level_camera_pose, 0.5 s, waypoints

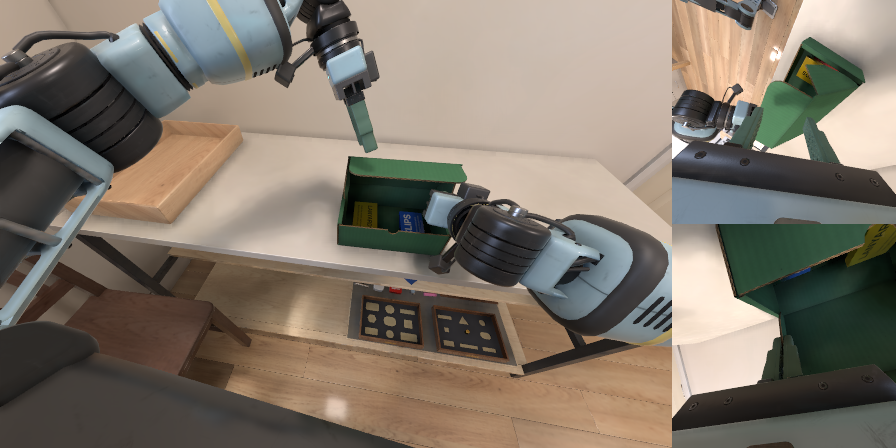R 222 297 335, 19 44 88, -97 -7 24, 2. L 51 190 362, 37 88 -29, -4 32 94, 57. Base. Camera 428, 0 74 67, 100 0 0
R556574334519544588403493524002 L513547341537588471496532594057 B500500500

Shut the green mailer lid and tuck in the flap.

R556574334519544588403493525000 L525552343529587461510538592057
